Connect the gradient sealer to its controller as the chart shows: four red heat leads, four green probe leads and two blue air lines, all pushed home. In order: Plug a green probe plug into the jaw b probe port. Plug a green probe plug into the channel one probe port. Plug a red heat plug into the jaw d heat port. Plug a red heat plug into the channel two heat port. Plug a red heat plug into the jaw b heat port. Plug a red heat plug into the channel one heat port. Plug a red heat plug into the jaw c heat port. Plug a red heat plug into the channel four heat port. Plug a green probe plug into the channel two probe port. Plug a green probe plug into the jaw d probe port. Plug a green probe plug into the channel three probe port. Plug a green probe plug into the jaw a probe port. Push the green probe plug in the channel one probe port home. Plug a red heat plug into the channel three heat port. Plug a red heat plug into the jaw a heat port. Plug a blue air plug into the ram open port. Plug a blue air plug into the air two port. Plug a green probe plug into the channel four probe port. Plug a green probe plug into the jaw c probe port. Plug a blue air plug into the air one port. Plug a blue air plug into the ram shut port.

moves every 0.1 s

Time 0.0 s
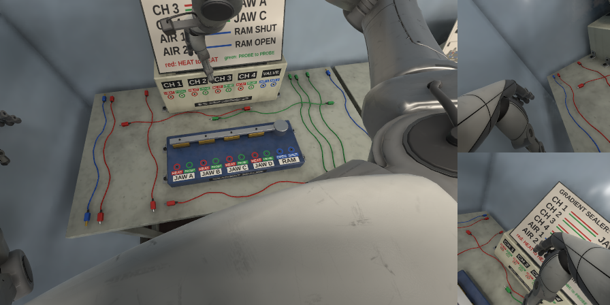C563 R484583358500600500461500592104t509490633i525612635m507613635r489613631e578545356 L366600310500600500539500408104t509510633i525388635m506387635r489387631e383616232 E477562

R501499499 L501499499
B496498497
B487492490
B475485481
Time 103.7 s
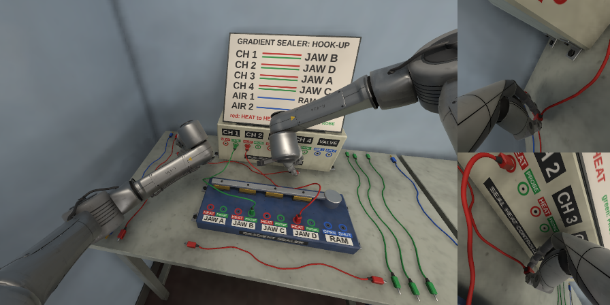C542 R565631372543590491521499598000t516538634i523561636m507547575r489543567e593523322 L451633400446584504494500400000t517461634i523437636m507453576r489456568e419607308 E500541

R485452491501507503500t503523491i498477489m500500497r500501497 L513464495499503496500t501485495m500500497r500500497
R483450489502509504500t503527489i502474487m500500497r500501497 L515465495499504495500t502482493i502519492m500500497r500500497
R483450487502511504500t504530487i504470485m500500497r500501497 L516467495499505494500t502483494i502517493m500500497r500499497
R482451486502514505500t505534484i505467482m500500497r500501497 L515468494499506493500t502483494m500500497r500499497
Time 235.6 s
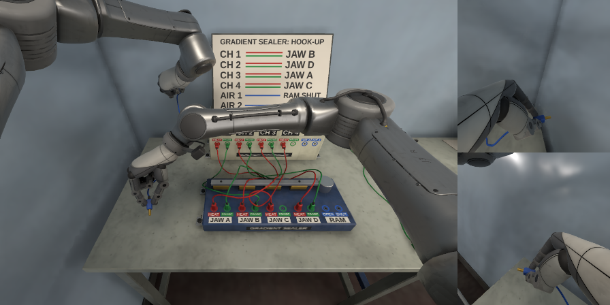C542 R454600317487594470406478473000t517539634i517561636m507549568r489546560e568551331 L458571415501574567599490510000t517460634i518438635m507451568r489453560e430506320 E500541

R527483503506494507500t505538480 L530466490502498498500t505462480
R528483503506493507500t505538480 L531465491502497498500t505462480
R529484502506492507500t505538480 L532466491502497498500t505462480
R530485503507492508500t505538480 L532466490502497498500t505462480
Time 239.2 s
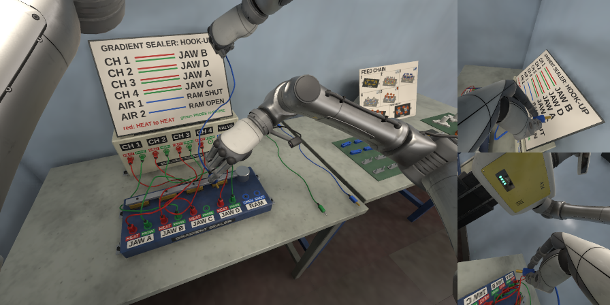C542 R494584323443582497450463422000t517538634i522561636m507549568r489547560e607568317 L499534401497564577593473526000t517460633i518438635m507451568r489453560e458494312 E500541

Rt507519493 Lt505463480 B503484462
Rt507519493i499479491 Lt505463480 B502491478
Rt507519494 Lt505463480
Rt508519494i502480492 Lt505463481
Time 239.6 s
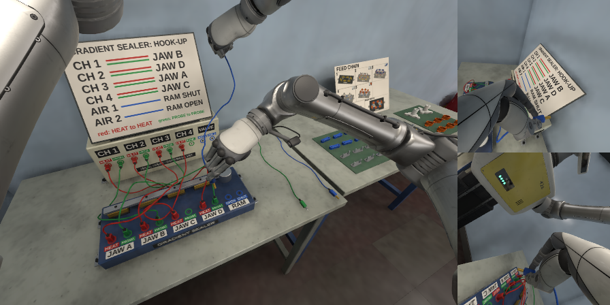C542 R493584323443582497450463422001t516538634i517561636m507549568r489547560e609568315 L498534401497564577592473527000t517460633i518438635m507451568r489453560e461494313 E500541

Rt508519493i504481492 Lt505463481i508538478
Rt508519493 Lt505463481
Rt508519493 Lt505463481
Rt508518493i502480491 Lt505463481
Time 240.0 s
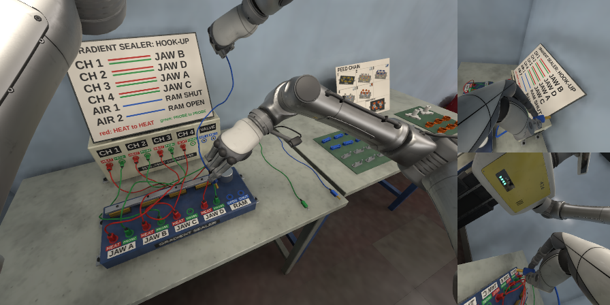C542 R494584323443582497450463422000t517539634i520562636m507549568r489547560e611569315 L499534401497564577593473526000t517460633i517438635m507451568r489453560e462494313 E500541

Rt508518493 Lt505463481
Rt508518493i501479491 Lt505463481
Rt508518493i499479491 Lt505463481
Rt509518494i498478491 Lt505463481
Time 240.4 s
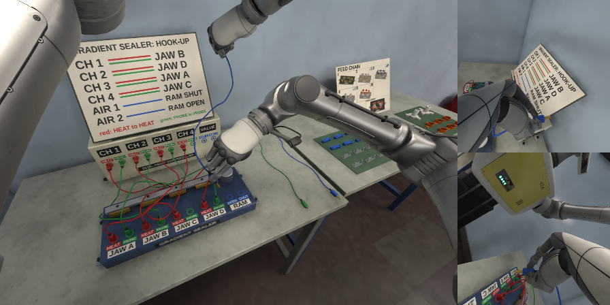C542 R494584323443582497450463422000t517539634i520561636m507549568r489547560e611568315 L499534401497564577592472526000t517460633i517438635m507451568r489453560e462494313 E500541

R500500499501500500500t509518494 L500500498t505463481
R504501498505500503500t509519494i503481493 L502502496498499500500t505463481
R508503497510500505500t509519493 L504505494496498501500t505463481
R512508497514500506500t509520493 L505514493496498501500t505463481
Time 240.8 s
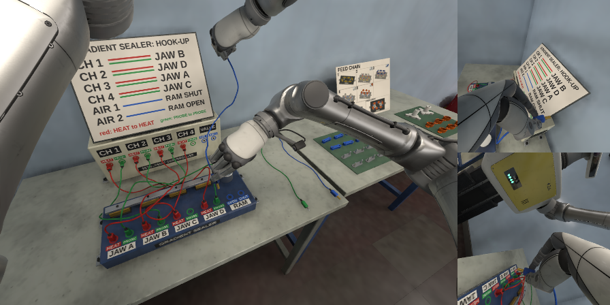C542 R496585323440580503451467419001t517538634i517562636m507549568r489547560e614570313 L500535400496566575592474529000t517460633i517438635m507451568r489453560e464495313 E500541

R514514497516500507500t509519493 L505526491495498501500t505463481
R513518497515500508500t509519493 L501537490495498501500t505463481
R512522498513500507500t509519493 L498545490495498501500t505463481
R511525499512500505500t509519493e517516479 L496548491496498500500t505463481
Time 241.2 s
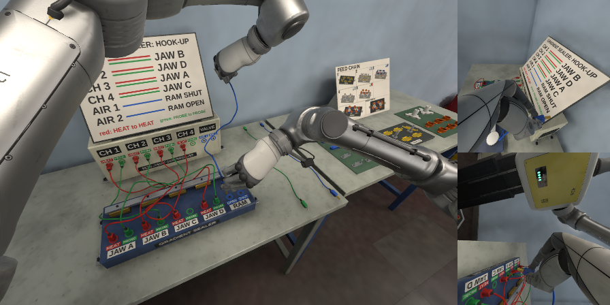C542 R502594323431569522454482413001t517538634i517562636m507549568r489547560e623577304 L501554396492572569592478533000t517460633i517438635m507451568r489453560e465501317 E500541

R510525500510500504500t509519493 L496549492496498500500t505463481
R509523501509500504500t509519493 L494548492496498500500t505463481
R508523502508500504500t509519493 L493549492497499500500t505463481
R507524503507500503500t509519493 L493549494497499500500t505463481
